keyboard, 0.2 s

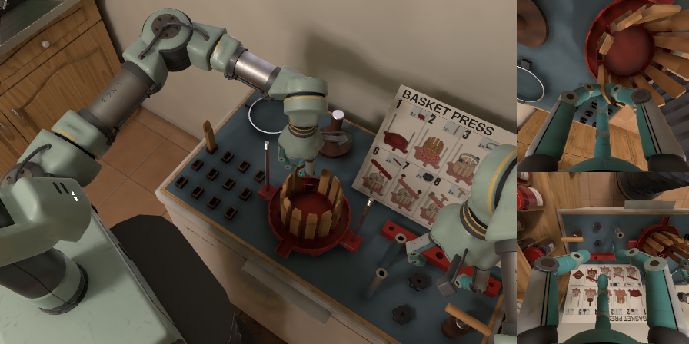R 269 628 219, 0 100 0, -43 0 91, 44, tips 0 -30 146, 26 15 146, -26 15 147. L 71 809 511, 0 100 0, 43 0 -90, 5, tips 0 13 147, 7 -5 147, -8 -5 148. Base. Camera 990, -2 85 52, 100 3 0

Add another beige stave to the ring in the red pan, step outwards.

L> f5 w1 x5
